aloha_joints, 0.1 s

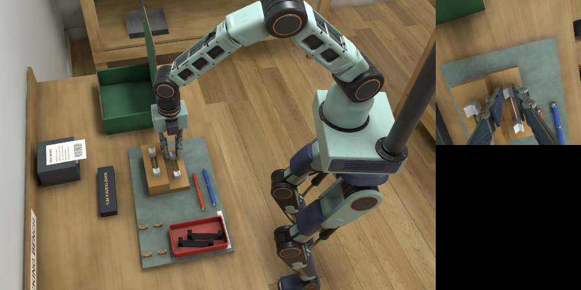R joints -20 41 -17 98 16 43 71, 544 70 64, 1 0 -100, -97 -26 0, 23. Torso joints 388. Base. Camera 427 920 1118, -2 -64 -77, -100 -1 3
[-0.352, 0.709, -0.291, 1.709, 0.272, 0.758, 1.236, 0.17, 0.388, 0.000, 0.000, 0.000]

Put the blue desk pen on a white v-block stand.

[-0.368, 0.667, -0.303, 1.715, 0.259, 0.793, 1.251, 0.17, 0.388, 0.000, 0.000, 0.000]
